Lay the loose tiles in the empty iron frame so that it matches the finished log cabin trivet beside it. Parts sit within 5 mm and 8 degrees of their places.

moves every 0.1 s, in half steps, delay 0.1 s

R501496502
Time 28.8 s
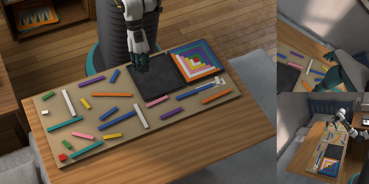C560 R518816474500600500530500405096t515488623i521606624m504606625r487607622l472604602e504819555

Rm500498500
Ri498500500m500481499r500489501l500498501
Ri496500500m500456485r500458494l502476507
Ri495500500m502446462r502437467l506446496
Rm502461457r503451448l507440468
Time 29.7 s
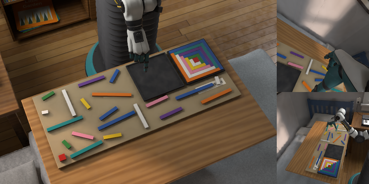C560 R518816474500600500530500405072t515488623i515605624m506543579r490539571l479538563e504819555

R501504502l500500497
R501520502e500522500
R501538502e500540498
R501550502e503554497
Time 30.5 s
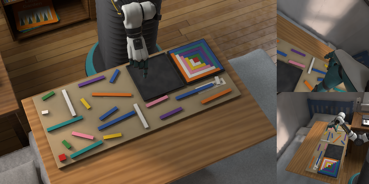C560 R518827473500600500530500405072t515488623i515606624m506543574r490540566l478539559e504830554

hold
hold
hold
hold
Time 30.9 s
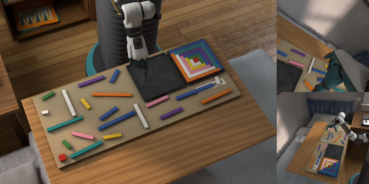C560 R518826474500600500530500405072t515488623i515606624m506543574r490540566l478539559e504830554

B501502505
B502506517
B504512534
B505517550
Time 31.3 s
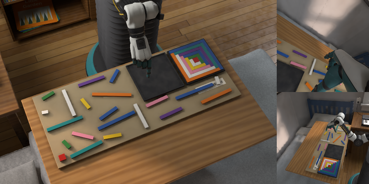C560 R524826474500600500533500405072t515488623i515606624m506543574r490540566l478539559e507830554

B507522561
B508525569
B508526572
R499496504 B507525571
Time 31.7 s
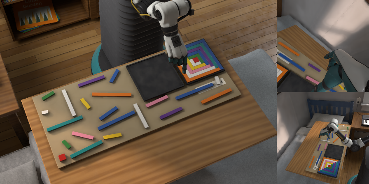C560 R561826480500600500549500413072t515488623i515606624m506543574r490540566l478539559e527830556

B506523565
B505518552
B504513538
B503507521
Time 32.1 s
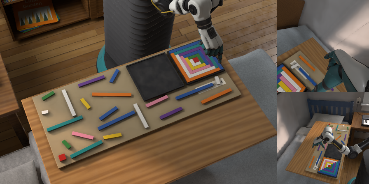C560 R594826493500600500563500422072t515488623i515606624m506543574r490540566l478539559e549830562

hold
hold
hold
hold
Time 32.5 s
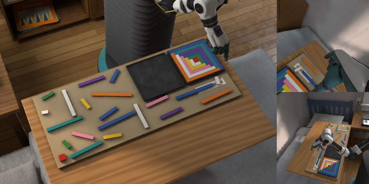C560 R597826495500600500565500424072t515488623i515606624m506543574r490540566l478539559e553830563

hold
Rt500501500i500499500
R500504502t500512502i500489502
R495512497500502500500t500513501i500487501
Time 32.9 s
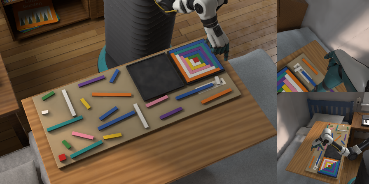C560 R598826495500600500565500424070t515489623i515604624m506543574r490540566l478539559e553830563

R491524494502506500500t500513499i500485496
R490530491501508502500t500510493i500488490
R488540489503508503500t500512485i500488483
R489546487501508502500t501510484i501490487
